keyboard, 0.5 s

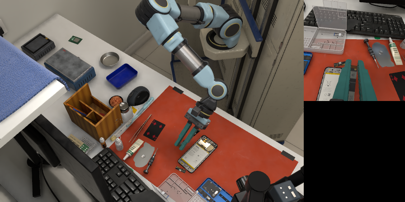R 55 1041 545, -54 64 -54, -71 0 71, 13. Camera 1892, -4 81 58, 100 5 0

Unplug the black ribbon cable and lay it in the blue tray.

> a53 r29 w80 x3
